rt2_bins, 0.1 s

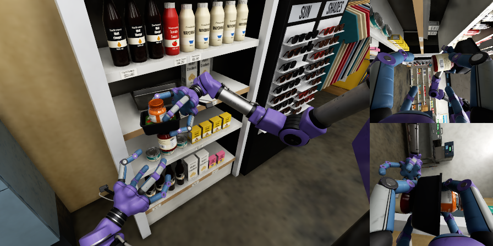R 646 -102 1061, 22 96 -18, 79 -6 61, 86, tips 0 -56 178, 42 -5 177, -3 50 178, -56 3 178. L 641 -8 919, 0 -99 14, 71 10 70, 123, tips 0 71 179, 71 0 179, 0 -71 179, -71 0 179. Camera 317 336 1446, 38 -71 -59, -89 -46 -2

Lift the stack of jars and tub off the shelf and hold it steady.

0 128 129 128 129 128 131 161 128 128 128 128 128 128 128 128 128 128 128 128 128 128 128 128 128 128 94 128 128 128 128 128 128 128 128 128 128 128 128
